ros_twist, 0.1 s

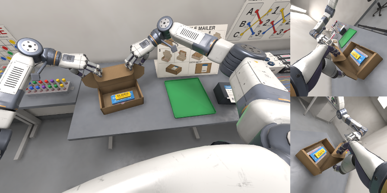R 595 -130 191, 12 35 -93, -31 90 31, 46, tips 13 20 124, 23 78 125, 7 83 125, -10 41 58, -21 40 53. L 598 85 190, 11 -36 -93, 31 90 -31, 67, tips 12 -8 125, 24 -90 126, 7 -90 125, -10 -41 59, -21 -40 54. Base. Head -19 55. Camera 118 -23 613, 55 -18 -82, -32 -95 0

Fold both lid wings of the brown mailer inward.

right_twist: {linear: {x: -0.022, y: 0.005, z: -0.006}, angular: {x: 0.13, y: 0.06, z: -0.28}}
right_gripper: {position: 0.039}
right_thumb: {thumb_x: -0.008, thumb_y: -0.042, thumb_z: 0.012}
right_index: {index_x: 0.000, index_y: 0.023, index_z: 0.004}
right_middle: {middle_x: 0.000, middle_y: 0.027, middle_z: 0.013}
right_ring: {ring_x: 0.001, ring_y: -0.004, ring_z: 0.016}
right_little: {little_x: -0.006, little_y: 0.002, little_z: 0.011}
left_twist: {linear: {x: -0.016, y: -0.020, z: -0.001}, angular: {x: -0.13, y: 0.06, z: 0.21}}
left_gripper: {position: 0.053}
left_thumb: {thumb_x: 0.006, thumb_y: -0.020, thumb_z: -0.011}
left_index: {index_x: 0.000, index_y: 0.004, index_z: -0.010}
left_middle: {middle_x: -0.001, middle_y: 0.007, middle_z: -0.010}
left_ring: {ring_x: 0.000, ring_y: 0.000, ring_z: 0.000}
left_little: {little_x: 0.000, little_y: 0.000, little_z: 0.000}
cmd_vel: {linear: {x: 0.000, y: 0.000}, angular: {z: 0.00}}
head: {pan: 0.00, tilt: 0.00}
